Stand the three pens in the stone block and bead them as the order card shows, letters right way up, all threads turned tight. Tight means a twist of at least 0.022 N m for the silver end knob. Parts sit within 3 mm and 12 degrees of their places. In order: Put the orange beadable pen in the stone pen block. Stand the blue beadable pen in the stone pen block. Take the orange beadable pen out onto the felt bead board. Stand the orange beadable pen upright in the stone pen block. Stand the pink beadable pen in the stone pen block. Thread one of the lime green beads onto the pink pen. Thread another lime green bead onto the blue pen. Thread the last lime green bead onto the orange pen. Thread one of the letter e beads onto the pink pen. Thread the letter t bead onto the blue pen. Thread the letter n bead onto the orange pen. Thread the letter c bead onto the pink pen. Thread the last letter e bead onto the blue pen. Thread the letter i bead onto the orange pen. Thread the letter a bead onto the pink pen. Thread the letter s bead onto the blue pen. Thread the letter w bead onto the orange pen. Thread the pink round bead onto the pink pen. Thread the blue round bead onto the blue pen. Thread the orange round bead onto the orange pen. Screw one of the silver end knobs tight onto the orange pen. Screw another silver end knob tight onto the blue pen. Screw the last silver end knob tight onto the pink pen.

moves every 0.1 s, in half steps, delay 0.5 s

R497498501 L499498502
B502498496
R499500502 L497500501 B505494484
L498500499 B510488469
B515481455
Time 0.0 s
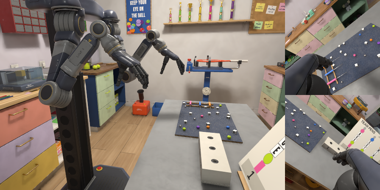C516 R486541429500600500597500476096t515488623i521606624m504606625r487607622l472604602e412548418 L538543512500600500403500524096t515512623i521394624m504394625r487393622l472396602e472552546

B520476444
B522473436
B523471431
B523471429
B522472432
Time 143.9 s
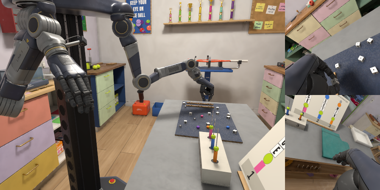C516 R451541372500600500576500435096t515488623i521606624m504606625r487607622l472604602e380548395 L592583513500600500400500503003t515465624i515438626m507456573r490460564l479461558e494554499

L470460407500504500500
L470460407500506500500
L470462407499506502500i500501500
L470464406497506501500
L470464406498506499500
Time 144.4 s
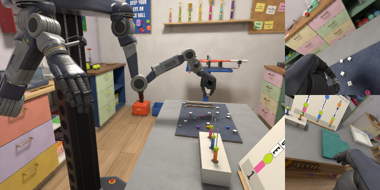C516 R451541372500600500576500435096t515488623i521606624m504606625r487607622l472604602e380548395 L585569490500600500400500509003t515465624i515438626m507456573r490460564l479461558e491554495

L470466406500506500500
L469468405499506502500
L469472405499506502500
L470476403500506500500
L470484403500506500500
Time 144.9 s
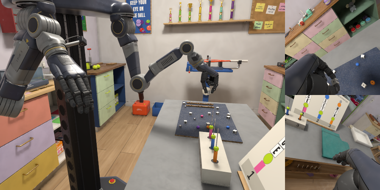C516 R451541372500600500576500435096t515488623i521606624m504606625r487607622l472604602e380548395 L577558463500600500401500514003t515465625i515438625m507456573r490460564l479461558e493553490

L469490405500506500500
L469496412498506499500
L475500423498504499500e510484472
L480510440
L486520457499502502500
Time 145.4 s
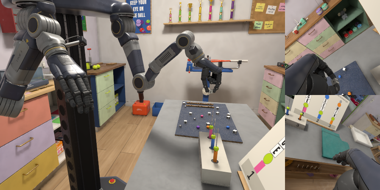C516 R451541372500600500576500435096t515488623i521606624m504606625r487607622l472604602e380548396 L569550436500600500402500519003t515465625i515438625m507456573r490460564l479461558e498549481

L492522476
L496518491
L496510498
L499504502
hold
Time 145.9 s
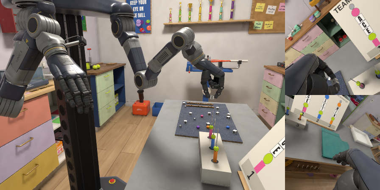C516 R451541372500600500576500435096t515488623i521606624m504606625r487607622l472604602e380548395 L562550414500600500403500523003t515465625i515438625m507456573r490460564l479461558e500545472

L499500502
hold
hold
hold
hold
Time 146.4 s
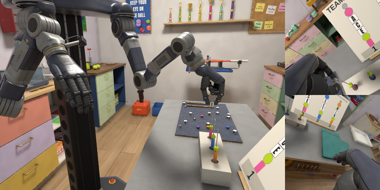C516 R451541372500600500576500435096t515488623i521606624m504606625r487607622l472604602e380548395 L560554410500600500403500524003t515465625i515438625m507456573r490460564l479461558e499545472

L500500504
hold
L500498504
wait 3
L500502500
L502506496
L501510494
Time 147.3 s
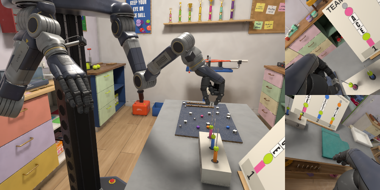C516 R451541372500600500576500435096t515488623i521606624m504606625r487607622l472604602e380548395 L561555410500600500403500524003t515465625i515438625m507456573r490460564l479461558e499545472

L502510492
L503510495
L502510496
L501512498
L500510500
L499506502
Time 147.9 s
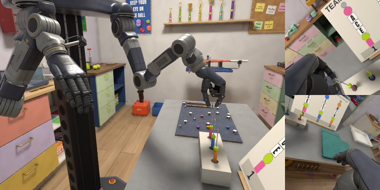C516 R451541372500600500576500435096t515488623i521606624m504606625r487607622l472604602e380548395 L561556409499600500403499524003t515465625i515438625m507456573r490460564l479461558e499545472

L498504504
hold
hold
L499500502
hold
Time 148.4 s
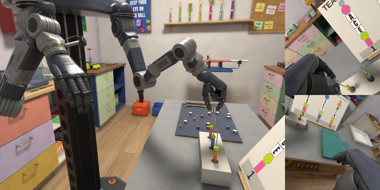C516 R451541372500600500576500435096t515488623i521606624m504606625r487607622l472604602e380548395 L562559407500600500403500524003t515465625i515438625m507456573r490460564l479461558e499545472

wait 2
L499508502
L498516504500502500500
L498526504
L501532503498504499500
L499536502
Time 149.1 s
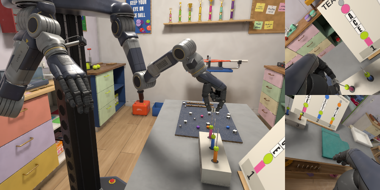C516 R451541372500600500576500435096t515488623i521606624m504606625r487607622l472604602e380548395 L562560407500600500403500524003t515465625i515438625m507456573r490460564l479461558e498546472

L499534502500504500500
L499528502
L499524502500502500500
L499516502
L499510502498502499500
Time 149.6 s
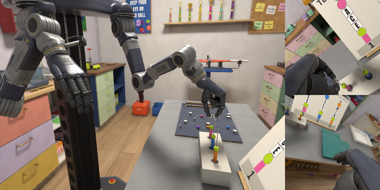C516 R451541372500600500576500435096t515488623i521606624m504606625r487607622l472604602e380548395 L562567408500600500403500526003t515465625i515438625m507456573r490460564l479461558e497547474

hold
hold
L501500503
hold
hold
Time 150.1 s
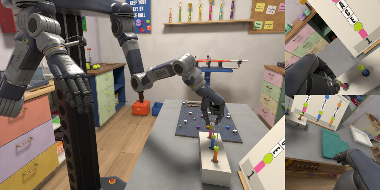C516 R451541372500600500576500435096t515488623i521606624m504606625r487607622l472604602e380548395 L561573407500600500404500528003t515465625i515438625m507456573r490460564l479461558e495549476

hold
Lt500499500i500501500
Lt500499500i500501500
Lt500502500i500498500
Lt500503500i500497500
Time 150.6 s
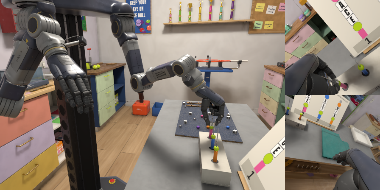C516 R451541372500600500576500435096t515488623i521606624m504606625r487607622l472604602e380548395 L562574407500600500404500528003t515465625i515438625m507456573r490460564l479461558e495549477

Lt500505500i500495500
Lt500506500
Li500499500m500500501r500500501l500500501
hold
Lr500500501
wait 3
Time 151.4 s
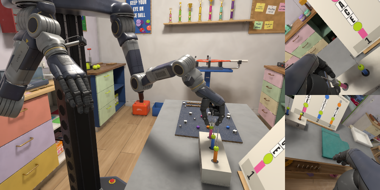C516 R451541372500600500576500435096t515488623i521606624m504606625r487607622l472604602e380548395 L562574407500600500404500528010t515470625i515433626m507456573r490460564l479461558e495549477

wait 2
L498490504
L498476504
L499458502
L499438502
L505426516500498500500
L517422541502494501500
L529440565502488501500
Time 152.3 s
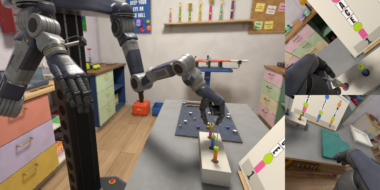C516 R451541372500600500576500435096t515488623i521606624m504606625r487607622l472604602e380548395 L561573408500600500404500528012t515472625i515434626m507456574r490460566l479461559e495549477

L540472584500482500500
L545500596500480500500
L544514597500478500500
L543524595500478500500
L542530592500478500500
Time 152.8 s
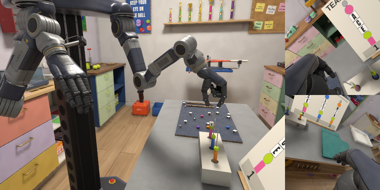C516 R451542372500600500576500435096t515488623i521606624m504606625r487607622l472604602e380548395 L564555413500600500403500525012t515472625i515434626m507456574r490460566l479461559e499546473

L542534592501478498500
L540536591501478498500
L540538591500478500500
L540540591500478500500
L540542588500478500500
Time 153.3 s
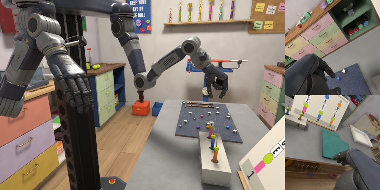C516 R451541372500600500576500435096t515488623i521606624m504606625r487607622l472604602e380548395 L576557438500600500400500506012t515472625i515434626m507456574r490460566l479461559e499549480

L540542588501476498500
L540544588501476498500
L539546586500478500500
L536548578500480500500
L530550568501482498500
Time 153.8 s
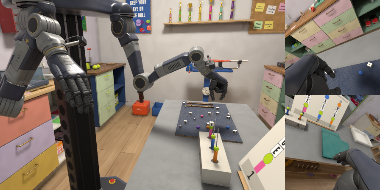C516 R451541372500600500576500435096t515488623i521606624m504606625r487607622l472604602e380548395 L588568463500600500401500485012t515472625i515434626m507456574r490460566l479461559e497551487

L521552551501484498500
L515548535501486498500
L509538523501490498500
L502524513501494498500
L501514507500496500500
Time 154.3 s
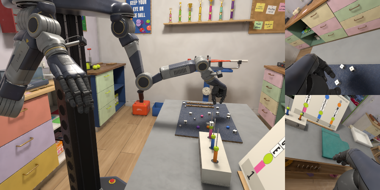C516 R451541372500600500576500435096t515488623i521606624m504606625r487607622l472604602e380548395 L598581486499600500406499465012t515472625i515434626m507456574r490460566l479461559e499551491

L501508503
hold
L499498502
hold
hold
